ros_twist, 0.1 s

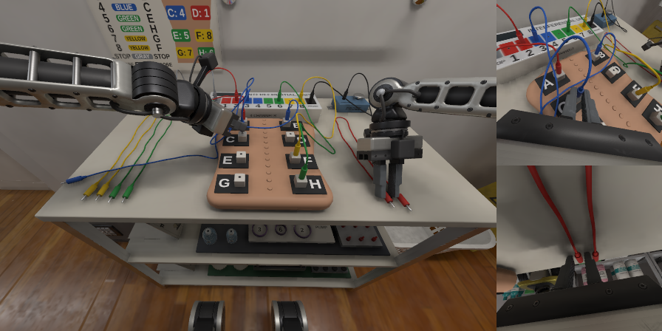R 358 -309 16, -64 -5 -76, 7 -100 0, 20. L 504 22 94, 52 -57 -64, -74 -67 -1, 11. Base. Head 0 46. Camera 120 0 345, 70 0 -72, 0 -100 0

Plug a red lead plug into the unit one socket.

right_twist: {linear: {x: 0.000, y: 0.000, z: 0.000}, angular: {x: 0.00, y: 0.00, z: 0.00}}
right_gripper: {position: 0.020}
left_twist: {linear: {x: 0.000, y: 0.000, z: 0.000}, angular: {x: 0.00, y: 0.00, z: 0.00}}
left_gripper: {position: 0.000}
cmd_vel: {linear: {x: 0.000, y: 0.000}, angular: {z: 0.00}}
head: {pan: 0.00, tilt: 0.00}
